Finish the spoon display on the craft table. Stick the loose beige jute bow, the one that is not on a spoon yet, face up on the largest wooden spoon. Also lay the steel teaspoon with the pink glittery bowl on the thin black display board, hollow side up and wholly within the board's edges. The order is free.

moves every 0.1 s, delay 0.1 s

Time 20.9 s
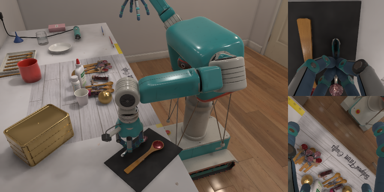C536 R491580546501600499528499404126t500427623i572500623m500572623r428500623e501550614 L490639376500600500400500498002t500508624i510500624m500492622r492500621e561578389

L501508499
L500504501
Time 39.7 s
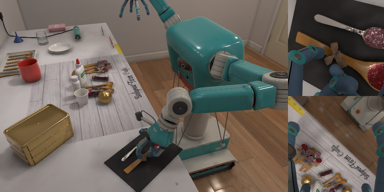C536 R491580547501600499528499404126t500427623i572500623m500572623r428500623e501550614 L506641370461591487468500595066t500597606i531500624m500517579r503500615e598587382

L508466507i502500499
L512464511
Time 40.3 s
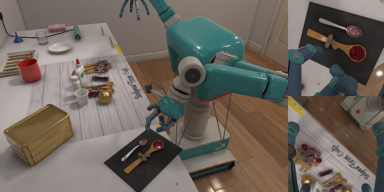C536 R491580547501600499528499404126t500427623i572500623m500572623r428500623e501550614 L514620378461591487468500595066t500597606i533500623m500517579r503500615e604587383

L513478514
L508485509
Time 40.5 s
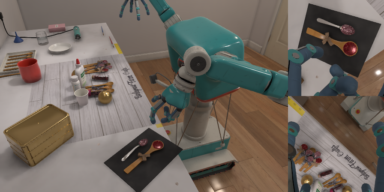C536 R491580547501600499528499404126t500427623i572500623m500572623r428500623e501550614 L517615381461591487468500595066t500597606i533500623m500517579r503500615e606588384

L504492504
hold
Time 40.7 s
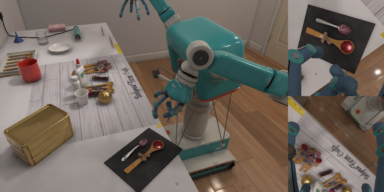C536 R491580547501600499528499404126t500427623i572500623m500572623r428500623e501550614 L519612383461591487468500595066t500597606i533500623m500517579r503500615e607588384

hold
hold
Lt500481513i522500500m500476532r468500510
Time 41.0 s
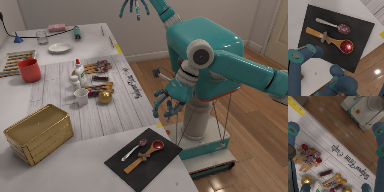C536 R491580547501600499528499404126t500427623i572500623m500572623r428500623e501550614 L519611383461591487468500595066t500597606i533500623m500517579r503500615e607588384

Lt500468517i530500500m500427545r440500510
Lt500481513i536500500m500415541r432500508
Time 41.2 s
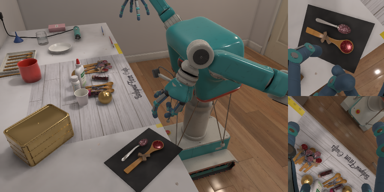C536 R491580547501600499528499404126t500427623i572500623m500572623r428500623e501550614 L519611383461591487468500595065t500590613i541500624m500512593r492500620e607588384

Lt500490506i523500499m500426518r447500500
Lt500498503m500461500r470500496
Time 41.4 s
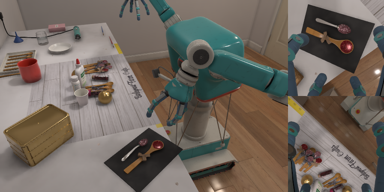C536 R491580547501600499528499404126t500427623i572500623m500572623r428500623e501550614 L519611383461591487468500595105t500573622i564500624m500455627r448500628e607588384

Lt500499502i506500499m500483496r487500496
hold
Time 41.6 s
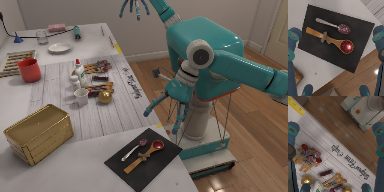C536 R491580547501600499528499404126t500427623i572500623m500572623r428500623e501550614 L519612383461591487468500595126t500573623i569500624m500433625r431500624e607588384

Lt500502499
Lt500501499m500498499
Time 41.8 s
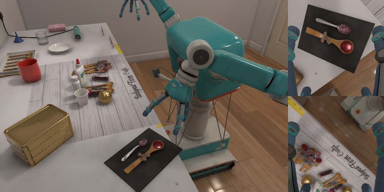C536 R491580547501600499528499404126t500427623i572500623m500572623r428500623e501550614 L519612383461591487468500595126t500573624i572500623m500429624r429500623e607588384

Lt500500499r499500500
Lt500499500
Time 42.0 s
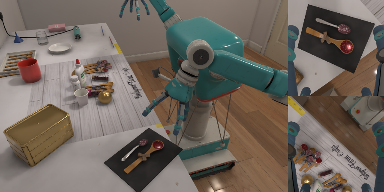C536 R491580547501600499528499404126t500427623i572500623m500572623r428500623e501550614 L519612383461591487468500595126t500574623i573500623m500428623r428500623e607588384

hold
hold
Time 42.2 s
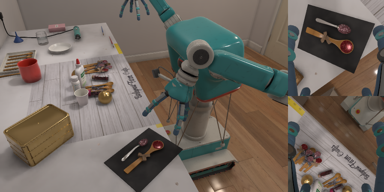C536 R491580547501600499528499404126t500427623i572500623m500572623r428500623e501550614 L519612383461591487468500595126t500573623i573500623m500427623r427500623e607588384

hold
hold
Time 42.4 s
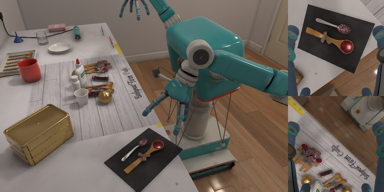C536 R491580547501600499528499404126t500427623i572500623m500572623r428500623e501550614 L519612383461591487468500595126t500573623i573500623m500427623r427500623e607588384

hold
hold
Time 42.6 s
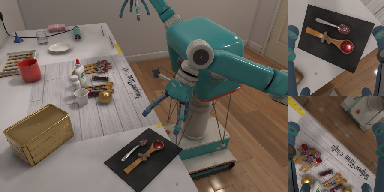C536 R491580547501600499528499404126t500427623i572500623m500572623r428500623e501550614 L519612383461591487468500595126t500573623i573500623m500427623r427500623e607588384

hold
hold
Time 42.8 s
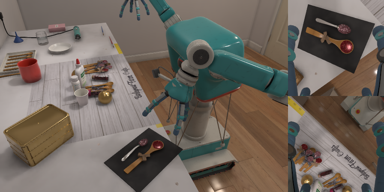C536 R491580547501600499528499404126t500427623i572500623m500572623r428500623e501550614 L519612383461591487468500595126t500573623i573500623m500427623r427500623e607588384

done
